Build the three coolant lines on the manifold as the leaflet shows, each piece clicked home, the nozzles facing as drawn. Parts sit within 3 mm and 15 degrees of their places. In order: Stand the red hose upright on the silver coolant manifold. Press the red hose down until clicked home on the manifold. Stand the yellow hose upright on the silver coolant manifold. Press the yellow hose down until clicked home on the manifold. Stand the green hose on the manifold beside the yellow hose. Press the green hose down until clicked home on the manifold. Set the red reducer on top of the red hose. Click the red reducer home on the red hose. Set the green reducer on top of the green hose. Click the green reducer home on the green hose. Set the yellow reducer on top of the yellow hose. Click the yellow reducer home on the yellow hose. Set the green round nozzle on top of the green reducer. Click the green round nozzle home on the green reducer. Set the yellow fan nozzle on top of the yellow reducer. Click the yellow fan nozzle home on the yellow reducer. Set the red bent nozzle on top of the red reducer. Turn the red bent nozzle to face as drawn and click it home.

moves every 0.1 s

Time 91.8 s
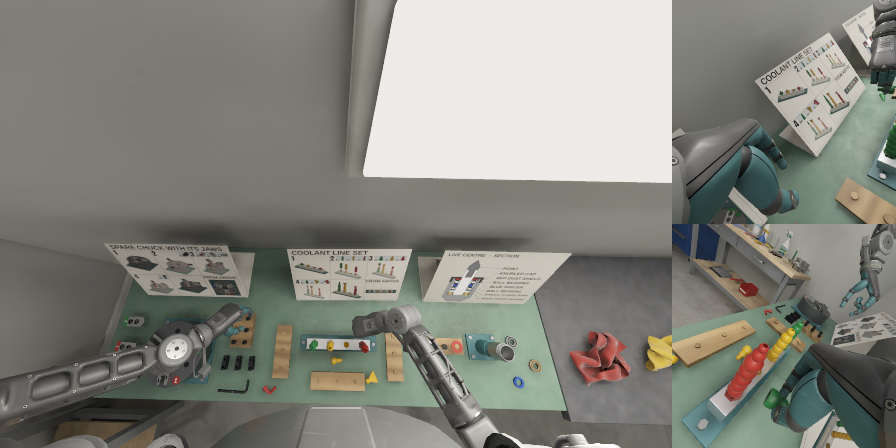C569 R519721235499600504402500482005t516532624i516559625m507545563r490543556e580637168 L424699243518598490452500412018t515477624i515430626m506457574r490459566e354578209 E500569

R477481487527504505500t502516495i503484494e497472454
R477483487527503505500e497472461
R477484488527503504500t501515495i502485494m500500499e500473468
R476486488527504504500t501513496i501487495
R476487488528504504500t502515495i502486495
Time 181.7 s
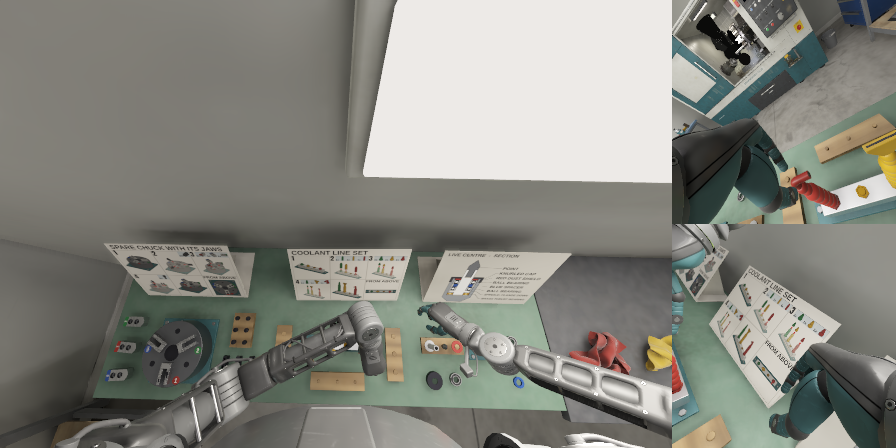C569 R570699242482598490453500588018t515524624i515570625m507543574r490540566e639580203 L523699219510599502483499599013t515473624i515433625m506456574r490459566e436648210 E500569

L501515503498513510500e520496529
L500512500499507505500
L500507500500503502500
hold
hold
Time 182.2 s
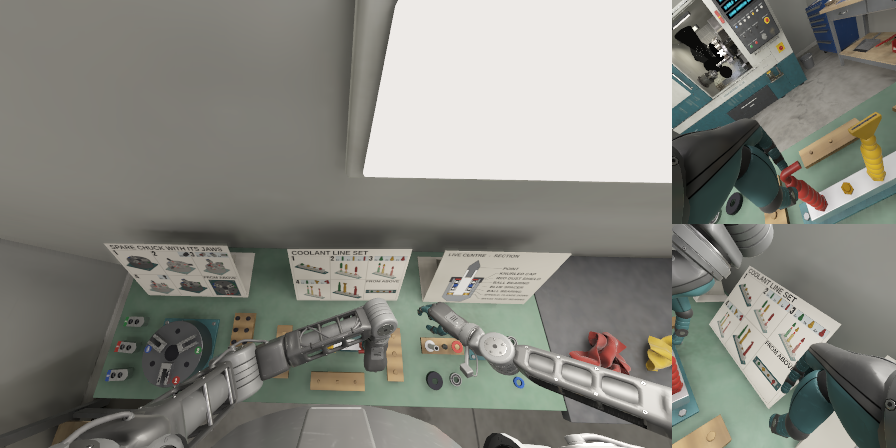C569 R570699242482598490453500588018t515524624i515570625m507543574r490540566e639580203 L522704220500600500496500600013t515473624i515433625m506456574r490459566e441647217 E500569

hold
Lt499496500i500505500
hold
Lt500496500i500505500
Lt500496500i500505500
Lt500496500i500505500
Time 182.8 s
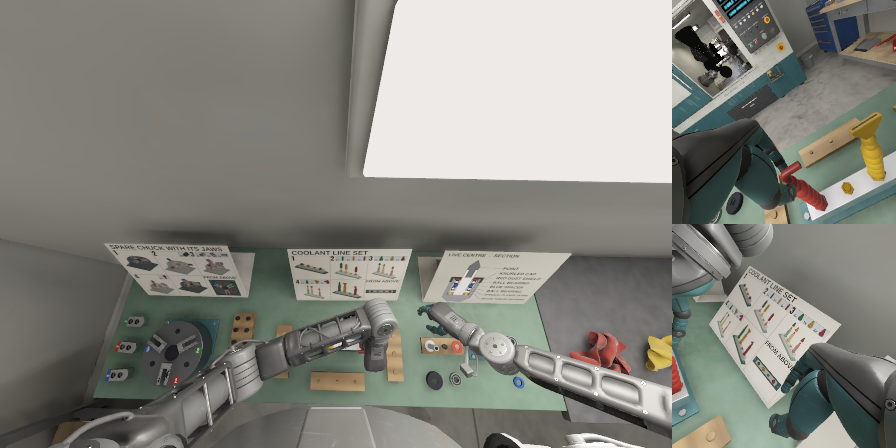C569 R570699242482598490453500588018t515524624i515570625m507543574r490540566e639580203 L522704220500600500496500600006t515468624i515439626m506456574r490459566e441647217 E500569

Lt500496500i501505500
Lt500496500
Lt500499500i500501500
Lt501491497i502511496m500500499r500500499
Lt502481492i503521491m500500497r500500497
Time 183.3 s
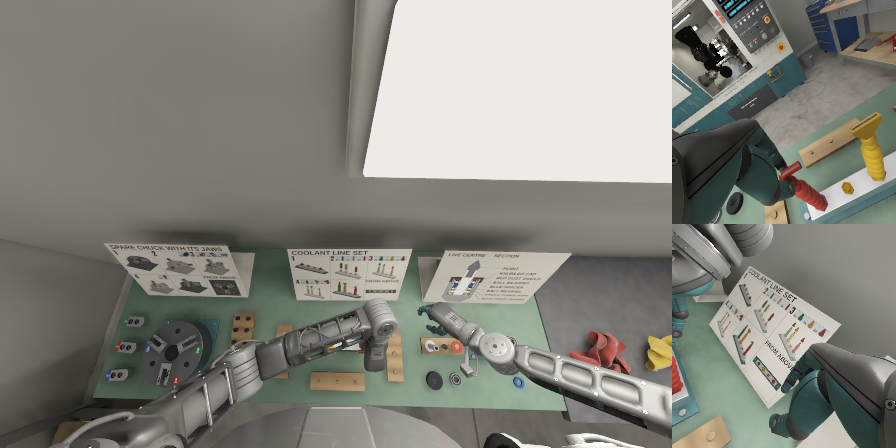C569 R570699242482598490453500588018t515524624i515570625m507543574r490540566e639580203 L522704220500600500496500600001t515465624i516443626m506456574r490459566e441647217 E500569

Lt503473488i505528486
Li505526487m500500497r500500497
Li505527487m500500497r500500497
Lm500500497
Lt504475489m500500497r500500497
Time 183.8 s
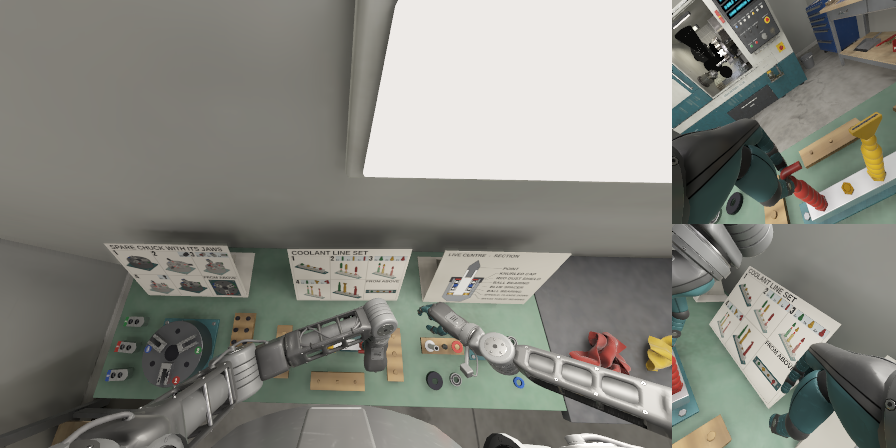C569 R570699242482598490453500588018t515524624i515570625m507543574r490540566e639580203 L522704220500600500496500600000t514463623i517444625m506456569r490459561e441647217 E500569

hold
Lm500500497r500499497
L500500500500499500500
L501500500500493500500
L501500500500485500500t505475489m500500497r500499498
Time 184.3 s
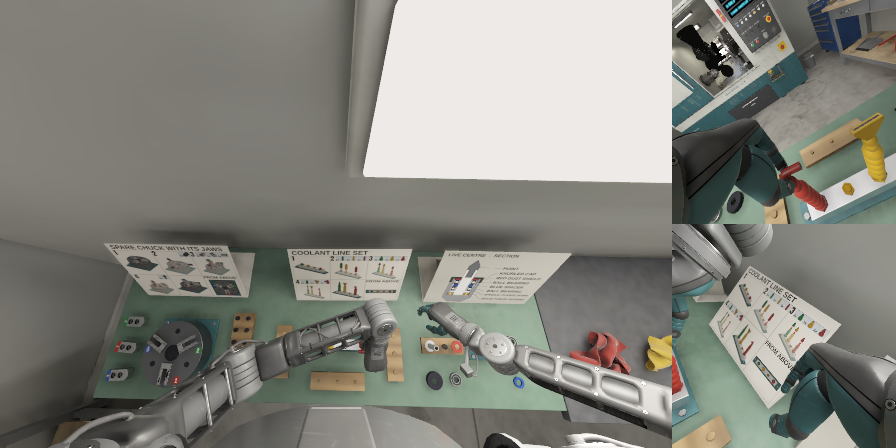C569 R570699242482598490453500588018t515524624i515570625m507543574r490540566e639580203 L523704220500600500493500600000t514463624i517444625m506456566r490458557e441647217 E500569

L500500500500478500500
L500500500500474500500
L500500500500472500500
L500500500500472500500
L500500500500472500500
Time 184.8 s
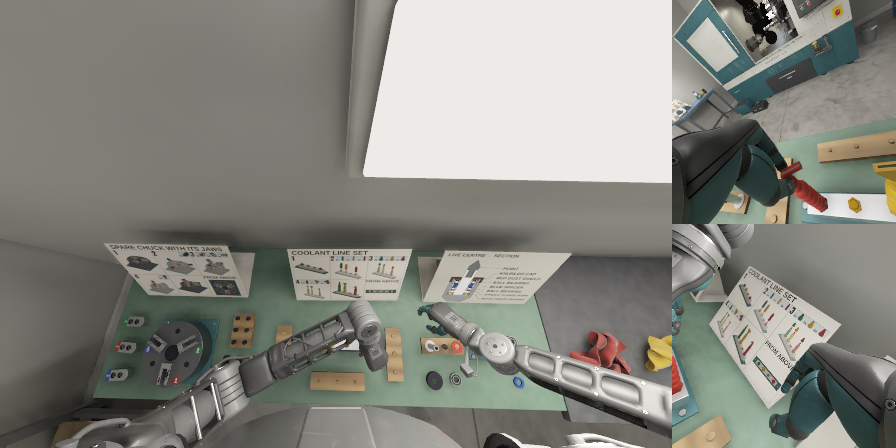C569 R570699242481598490453500588018t515524624i515570625m507543574r490540566e639580203 L523704220500600500451500587000t515463624i517445625m506456563r490458556e433648207 E500569

L501500500500472500500e487499469
L500500500500472500500
L500500499501472500500
L500500500501472500500
L501500499501472500500
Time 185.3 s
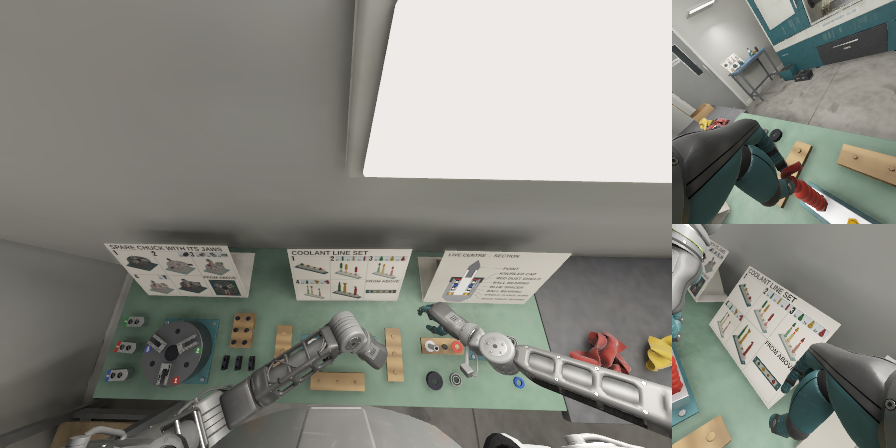C569 R570699242481598490453500588018t515524624i515570625m507543574r490540566e639580203 L523704220500600500416500554000t515463624i517445625m506456563r490458556e427647191 E500569

L501500500500472500500
L500500500500472500500e490492474
L500500500500472500500t505475489i504525487m500499499r500499500
L500500500501473500500
L501500499501477500500e498491476
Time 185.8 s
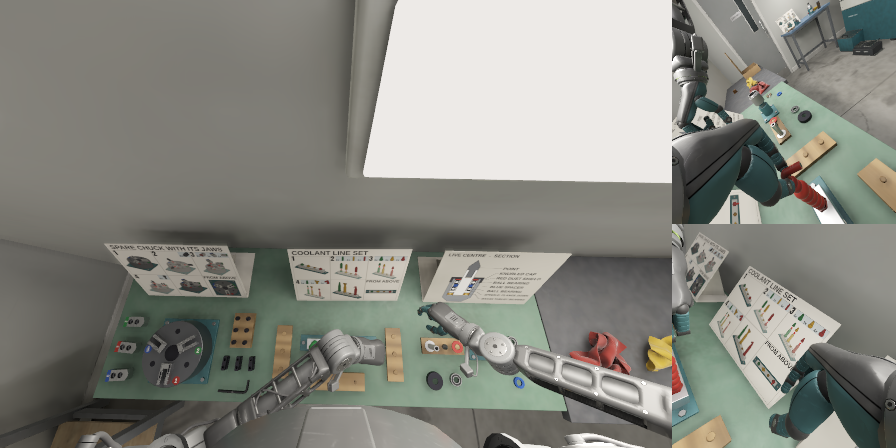C569 R570699242481598490453500588018t515524624i515570625m507543574r490540566e639580203 L523704220500600499401500512000t515464624i517445625m506455563r490457556e424643177 E500569

L501500499501483500500e495495488
L500499500500491500500t505473488i504526486
L501500499500496500500
hold
L500500499i505527486
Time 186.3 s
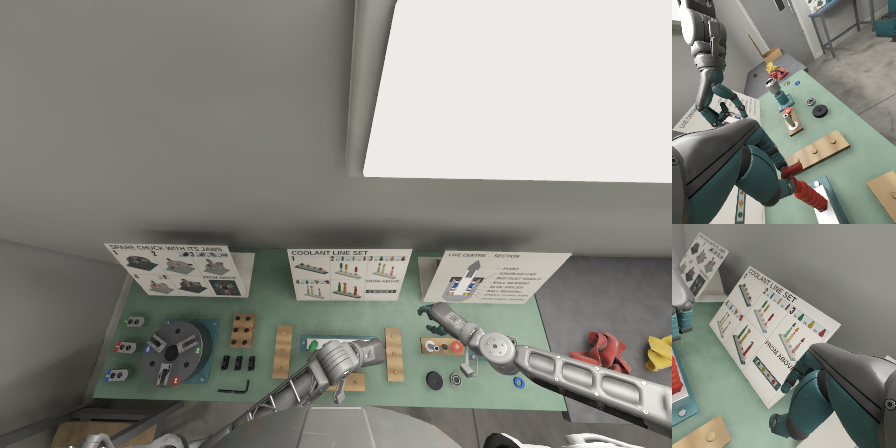C569 R570699242482598490453500588018t515524624i515570625m507543574r490540566e639580203 L523704220500600500400500491000t515464624i517445625m506455563r490457556e424641173 E500569

Lt506472487
hold
hold
L500504500t505473488
L499507500
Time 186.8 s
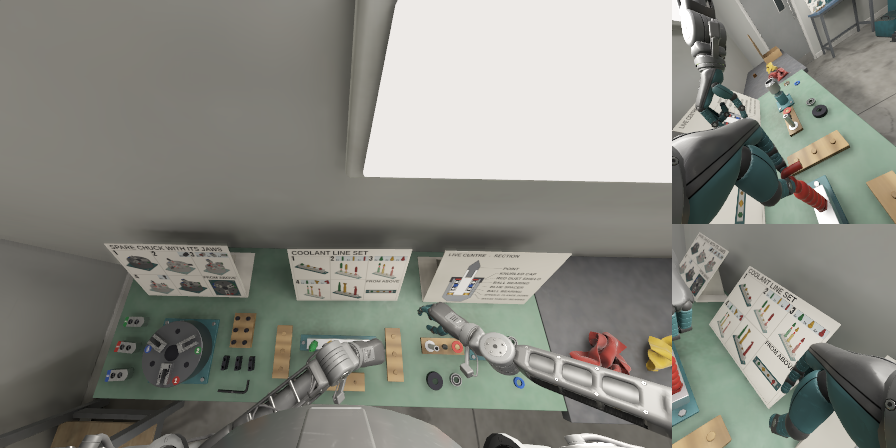C569 R570699242482598490453500588018t515524624i515570625m507543574r490540566e639580203 L523704220500600500400500491000t516464624i516445625m506455562r490457556e423641173 E500569

L498509500i505526487
L497512499
L496515499
L495518499t503474488
Lt503473488i505527486
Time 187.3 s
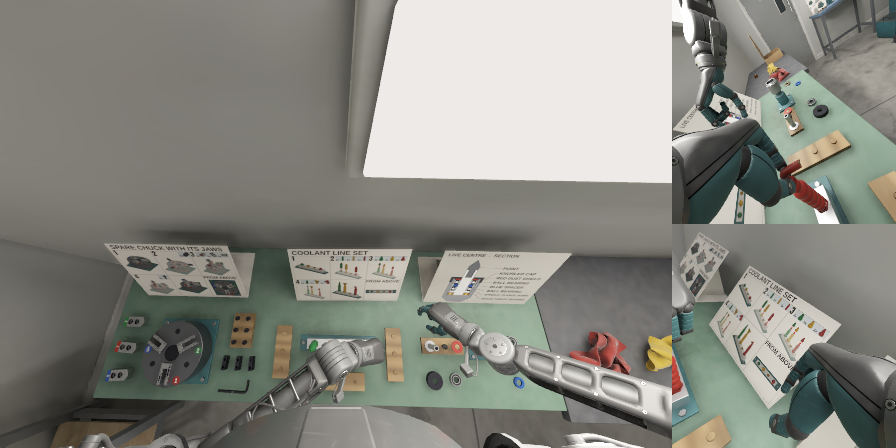C569 R570699242482598490453500588018t515524624i515570625m507543574r490540566e639580203 L523705220501600500400501491000t516464624i517446625m506455562r490457556e423641174 E500569

L495518498t503471487i505528485
hold
Lt504470486i506528484
hold
L495514498
L496509499
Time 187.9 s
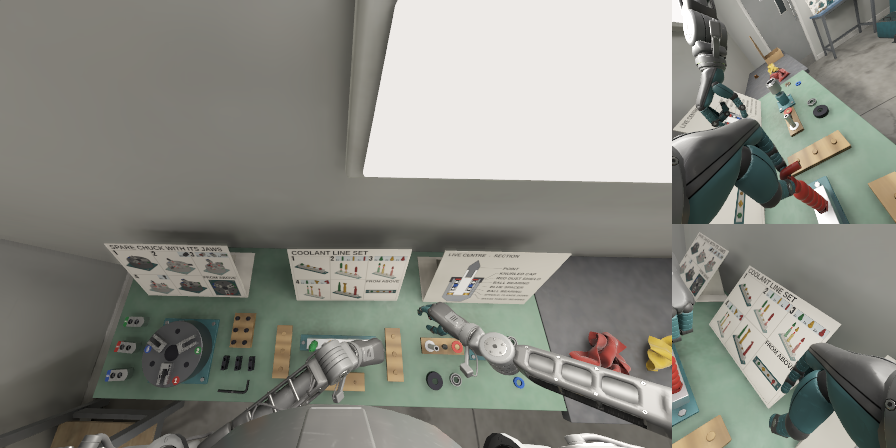C569 R570699242482598490453500588018t515524624i515570625m507543574r490540566e639580203 L523705220501600500400501491000t515464623i516446624m506455562r490457556e423641174 E500569

L498504499
L499498499
L500496499
hold
L501497500
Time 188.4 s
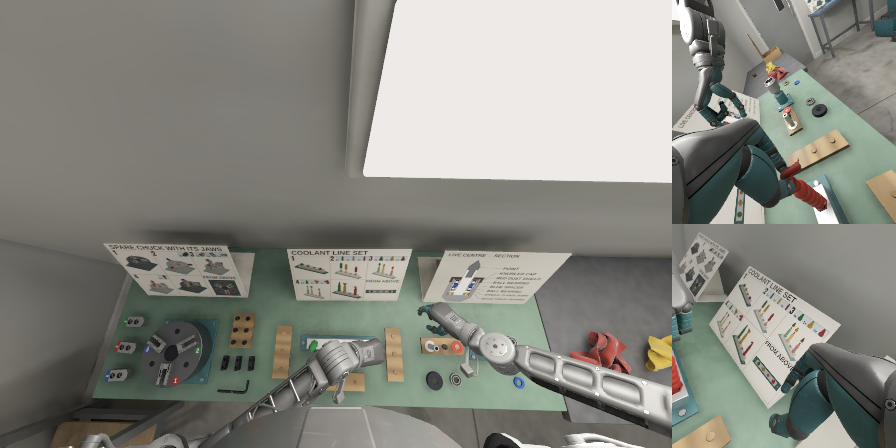C569 R570698242482598490453500588018t515524624i515570625m507543574r490540566e639580203 L523704220500600500400500491000t515464624i516446625m506455562r490457556e423641173 E500569

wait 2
L501499500t502484495i503515494
L501500500t500499500i500501500
Lt500502500i500498500
L500500499t500504500i499496500
Lt500509500i498489500m500500502r500501502
L500499500t501514500i499484500m500503504r500502506
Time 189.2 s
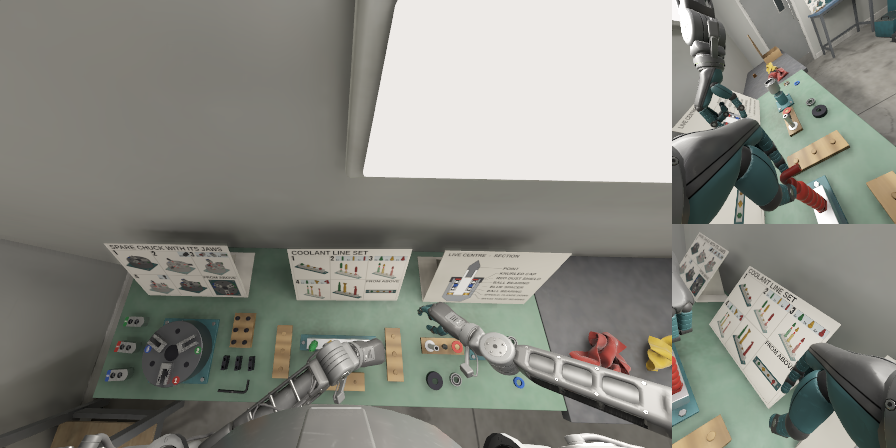C569 R570699242482598490453500588018t515524624i515570625m507543574r490540566e639580203 L523704220500600500400500491010t515472624i516438625m506455563r490457557e423641174 E500569

L500490500t501510500i499487500m500501505r500503507
L498479501t501504500m500501508r500502507
L490473502499498500500
L479475505499495500500t500499500m500500506r500500503
L464483508498491500500m500500502
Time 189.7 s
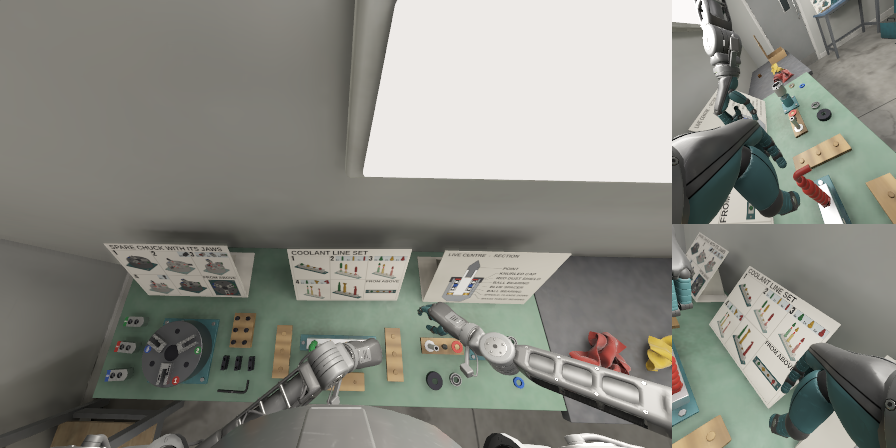C569 R570699242481598490453500588018t515524624i515570625m507543574r490540566e639580203 L517694221500600499401500487021t515478624i515428625m506457573r490460565e420640171 E500569

L452491511498487499500m500500502
L446497513497485499500e462479485
L445499513497484499500e464477485
L446501513496484499500e465476487
L445503513497483499500
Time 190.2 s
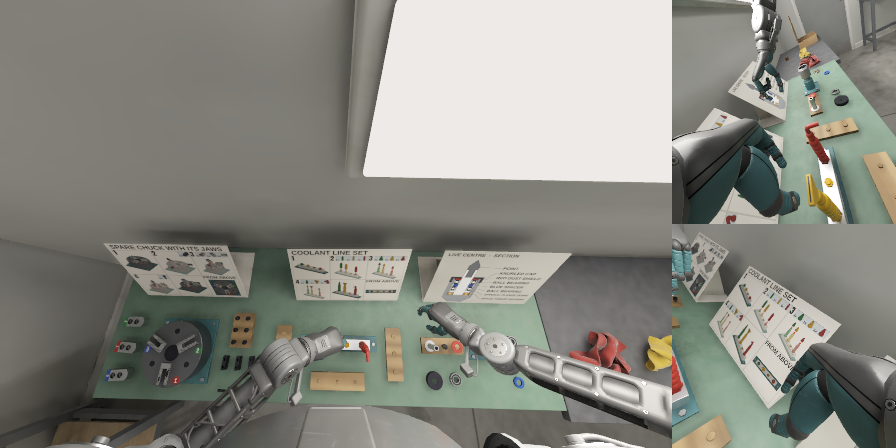C569 R570699242481598490453500588018t515524624i515570625m507543574r490540566e639580203 L491692227503600494408501461021t515478624i515428625m506457574r490460566e402630165 E500569

L445504513497483499500
L445505513497483499500
L445505513497482499500
L445505513497482499500e475471493
L446506512497483498500e477471494
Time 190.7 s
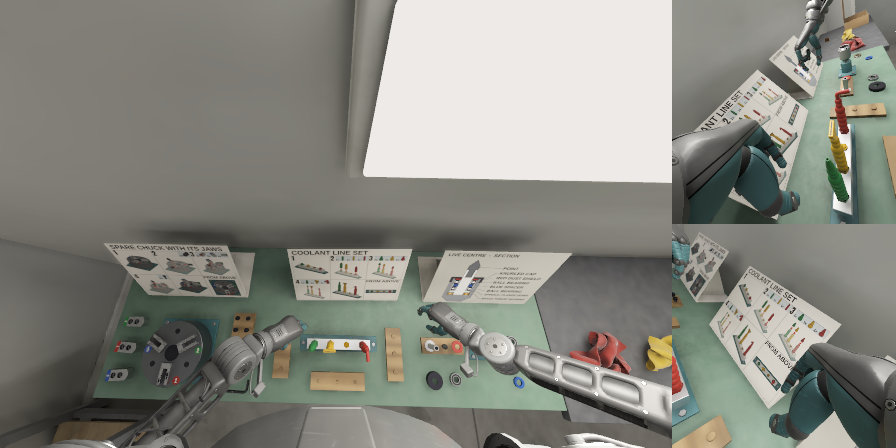C569 R570699242481598490453500588018t515524624i515570625m507543574r490540566e639580203 L464694234509599490424500435021t515478624i515428625m506457574r490460566e386615161 E500569

L446506513498483498500e478472498
L445506512498483498500e478472501
L445506512498484498500e478473504
L445507512498485498500e478474508
L447506512498486498500e477474512
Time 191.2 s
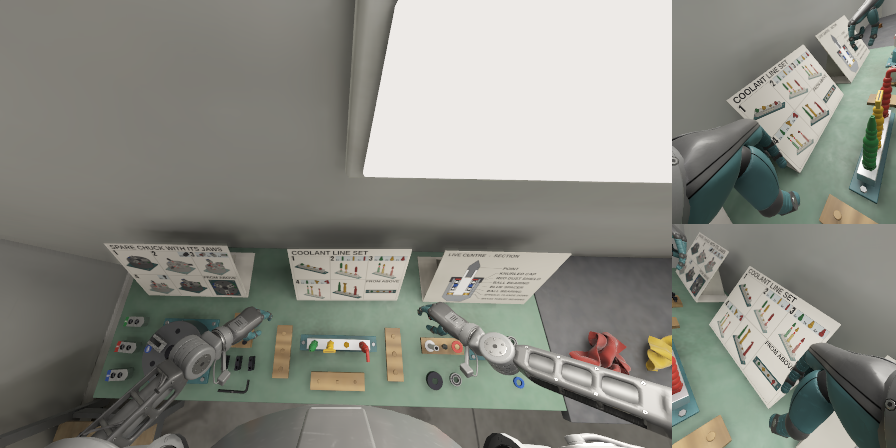C569 R570699242481598490453500588018t515524624i515570625m507543574r490540566e639580203 L436698240516598490445500417021t515478624i515428625m506457574r490460566e374601163 E500569

L455505510499489498500e480478514
L465504508499492499500e484483514
L481503504500496500500
hold
L500500500
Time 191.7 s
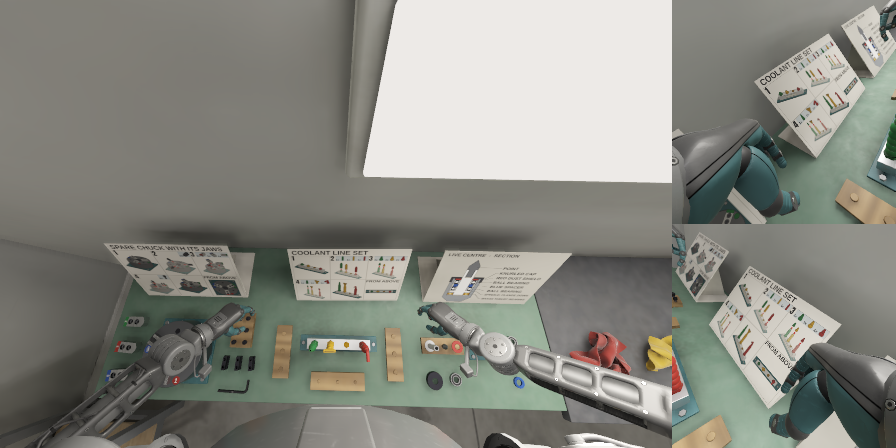C569 R570699242482598490453500588018t515524624i515570625m507543574r490540566e639580203 L424699243519598490453500412021t515478624i515428625m506457574r490460566e367594169 E500569

hold
hold
hold
hold
hold
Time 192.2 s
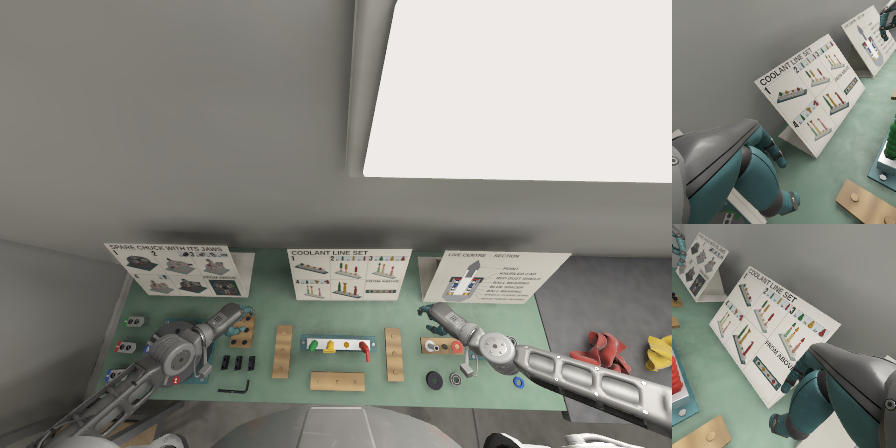C569 R570699242482598490453500588018t515524624i515570625m507543574r490540566e639580203 L424699243518598490453500412021t515478624i515428625m506457574r490460566e367594168 E500569

hold
hold
hold
hold
hold
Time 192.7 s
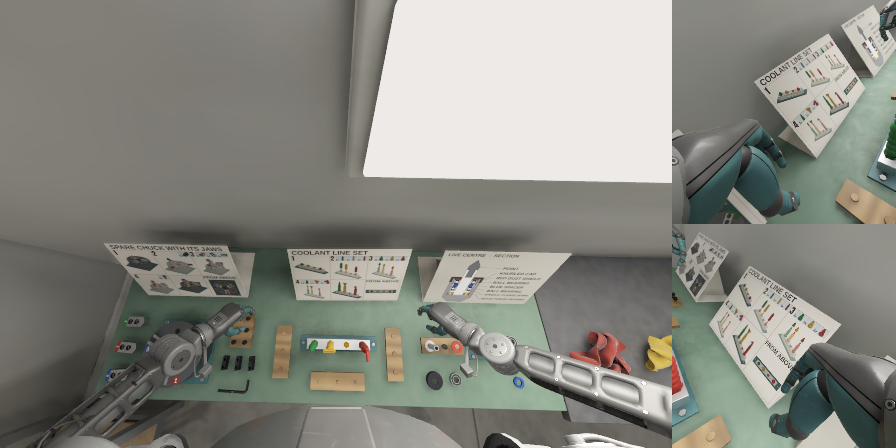C569 R570699242482598490453500588018t515524624i515570625m507543574r490540566e639580203 L424699243518598490453500412021t515478624i515428625m506457574r490460566e367594168 E500569

done
